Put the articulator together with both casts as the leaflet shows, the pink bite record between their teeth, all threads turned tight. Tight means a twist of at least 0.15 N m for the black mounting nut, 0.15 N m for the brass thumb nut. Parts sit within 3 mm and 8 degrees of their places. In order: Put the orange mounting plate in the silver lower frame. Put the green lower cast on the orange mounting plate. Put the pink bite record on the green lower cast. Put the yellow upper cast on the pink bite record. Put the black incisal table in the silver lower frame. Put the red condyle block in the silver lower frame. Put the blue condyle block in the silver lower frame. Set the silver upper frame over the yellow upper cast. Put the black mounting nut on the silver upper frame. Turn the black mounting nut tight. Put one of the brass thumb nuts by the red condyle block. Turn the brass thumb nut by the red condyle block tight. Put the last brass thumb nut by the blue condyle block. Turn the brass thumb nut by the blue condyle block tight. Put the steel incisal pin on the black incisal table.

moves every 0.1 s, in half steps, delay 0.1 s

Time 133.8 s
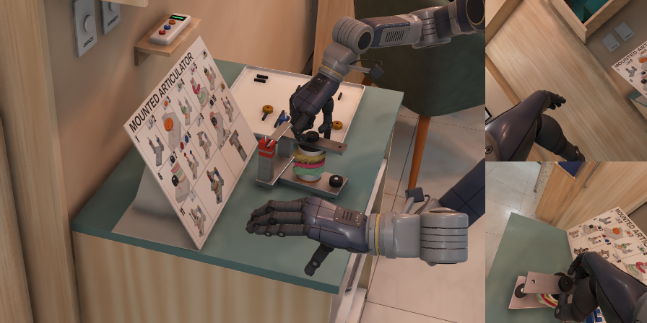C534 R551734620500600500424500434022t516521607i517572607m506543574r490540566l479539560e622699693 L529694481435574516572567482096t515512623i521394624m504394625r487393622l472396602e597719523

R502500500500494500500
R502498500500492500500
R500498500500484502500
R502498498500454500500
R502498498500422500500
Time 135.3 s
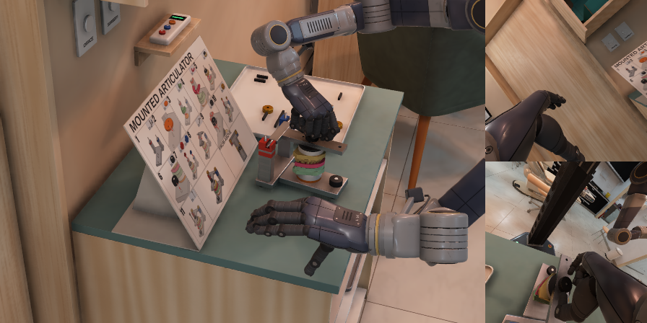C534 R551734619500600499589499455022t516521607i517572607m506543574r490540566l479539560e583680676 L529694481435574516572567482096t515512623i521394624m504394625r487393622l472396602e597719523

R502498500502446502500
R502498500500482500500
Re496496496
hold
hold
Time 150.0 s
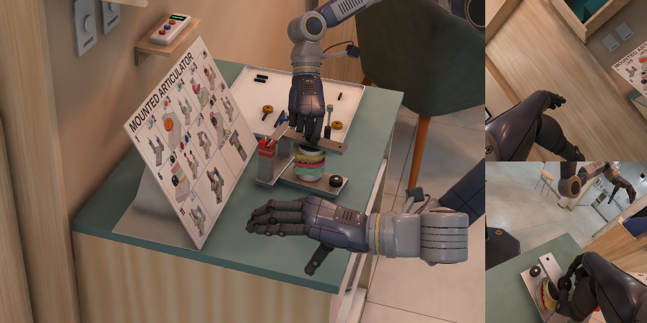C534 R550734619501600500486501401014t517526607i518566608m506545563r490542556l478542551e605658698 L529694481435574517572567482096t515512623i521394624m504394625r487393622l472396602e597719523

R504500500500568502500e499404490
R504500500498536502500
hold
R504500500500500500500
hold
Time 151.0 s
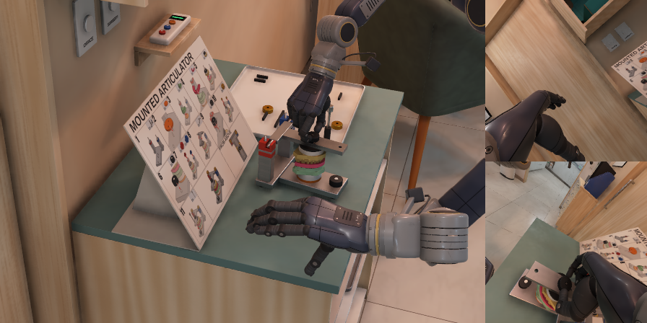C534 R551734620500600500451500413015t517526607i517567609m506545562r490542556l478541551e605647697 L529694481435574516572567482096t515512623i521394624m504394625r487393622l472396602e597719523

R502500500502476500500t499495500i500504500
R502500500502444500500t499494500i499506499m500499502r500499502l500499501e492562502
R502500498500418500500t499497500m500499506r500497503
R502498496498404500500m500500507r500499506l501498505e452560471
R502500498500398500500t500501500m500500506r500499504l501499504
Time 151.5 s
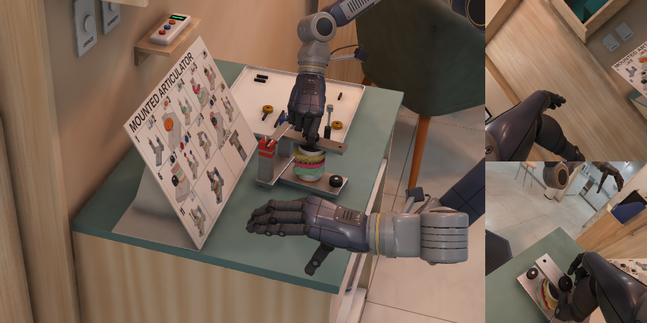C534 R551734620500600500505500400023t516520607i516573608m506544567r490540559l478540553e601662696 L529694481435574516572567482096t515512623i521394624m504394625r487393622l472396602e597719523

R502498496500396500500i500499500m500500506r500500503e423522441
R502498496500396500500i500499500r500500502l500500502
R504498498502394500500r500500502e424498425
R504500500502394502500m500500502r500500502l500500502e427486419
R502498500502396502500r500500502
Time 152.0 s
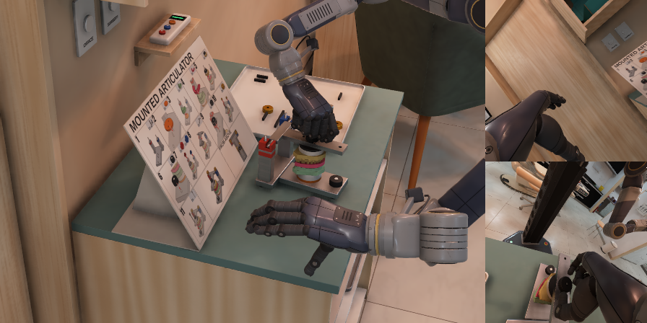C534 R551734619500600499586500449022t516521607i517573608m506544574r490540563l478539557e581664678 L529694481435574516572567482096t515512623i521394624m504394625r487393622l472396602e597719523

R502498500502396500500r500500502l500500502e449490423
R502498500502394500500r500500502e458482429
R502500502502394502500
R502500502502396502500l501500501e475476446
R502498500502404502500
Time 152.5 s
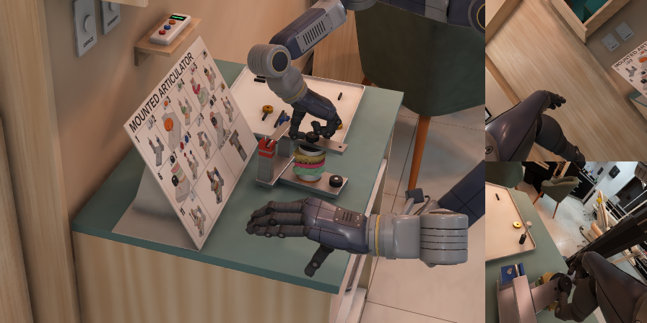C534 R551734619500600499590500543022t516521607i517573608m506544575r490540566l478539559e571660662 L529694481435574516572567482096t515512623i521394624m504394625r487393622l472396602e597719522

R502498500502438502500
hold
hold
hold
hold
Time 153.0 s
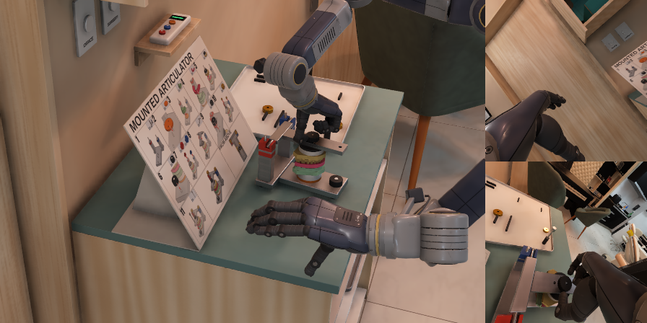C534 R551734619500600500575500566022t516521607i517573608m506544575r490540566l479539559e570658659 L529694481435574517572567482096t515512623i521394624m504394625r487393622l472396602e597719523

Rt501504500i501496500
R502500500500502500500t501505500i501495500
R502500502i501495500
R502500502500502500500i500495500
R502498502500502500500i500495500
R502498500500502500500t500499499i500498499m500500499
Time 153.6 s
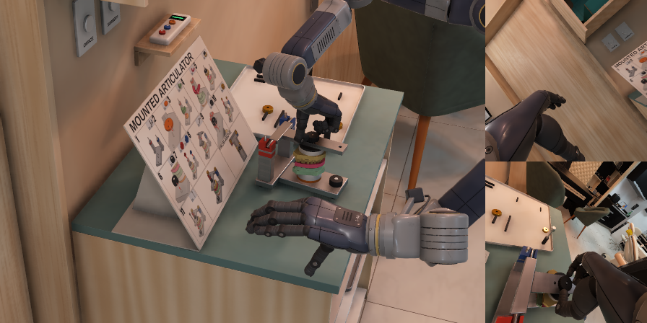C534 R551734619500600500576500565015t517526607i517567608m506544575r490540566l479539559e570658659 L529694481435574517572567482096t515512623i521394624m504394625r487393622l472396602e597719523

R502500500500502500500t500502498i501497498m500500497r500501498l500500498
R502500500500502500500t500506497i501494496r500500497
Ri501494497m500500497l501500497
R502498500500508500500t500507498i501492497m500500497r500500497
R502500500500546500500t501507498m500500497r500500497l501501498e505508512
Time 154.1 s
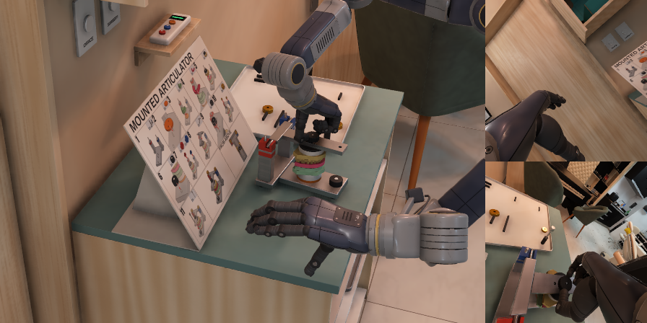C534 R551734619500600500577500563014t517526606i517566607m506544571r490540563l479539557e570659659 L529694481435574517572567482096t515512623i521394624m504394625r487393622l472396602e597719523

R502500500500586500500m500500497r500500497l500500498
R502500502500602500500m500500497r500500497l500500498e521522545
R502500502498604500500 Le500500500
R500500502500606500500m500500497r500501497l500501498
R500500502500606500500e546518569
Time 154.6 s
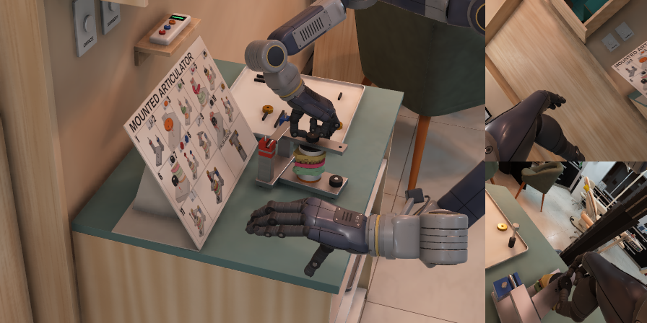C534 R551734619500600500599500486014t517526607i517566608m506544567r490540559l479540554e577663672 L529694481435574516572567482096t515512623i521394624m504394625r487393622l472396602e597719522

R502500502500606500500m500500497l500501498
R502500502498606502500m500501498r499501498e567508578
R502500502498606502500
R502500502500606500500m500501499l500501499e578494569
R502500502500604500500e573484557
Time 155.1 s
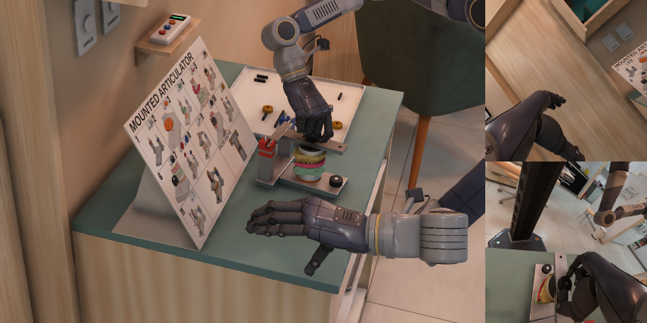C534 R551734619500600500542500409014t517526607i517566608m506545563r490541556l478541552e595664691 L529694481435574517572567482096t515512623i521394624m504394625r487393622l472396602e597719522

R502500502500602502500r500502499e565464546
R502500502500592502500
R504500502500580502500e525434512
R502500500500566502500
R504500500500538502500
